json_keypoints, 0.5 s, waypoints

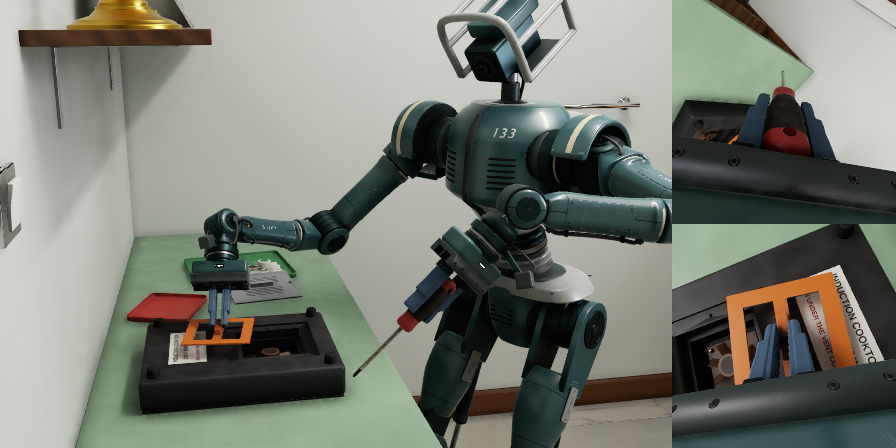R 619 -219 110, 41 53 -74, 79 -62 0, 11. L 565 265 261, 61 -36 -70, 77 7 64, 31. Base. Camera 1336 992 659, -62 -74 -25, -77 64 -1
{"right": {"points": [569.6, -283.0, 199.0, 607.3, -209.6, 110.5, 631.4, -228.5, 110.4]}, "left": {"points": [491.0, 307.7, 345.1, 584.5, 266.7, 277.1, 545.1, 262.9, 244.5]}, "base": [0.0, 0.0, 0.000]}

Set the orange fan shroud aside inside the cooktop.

{"right": {"points": [621.1, -310.6, 185.8, 670.4, -245.6, 97.2, 684.7, -259.6, 97.2]}, "left": {"points": [491.0, 307.9, 345.2, 572.5, 265.6, 267.4, 556.9, 264.1, 254.4]}}
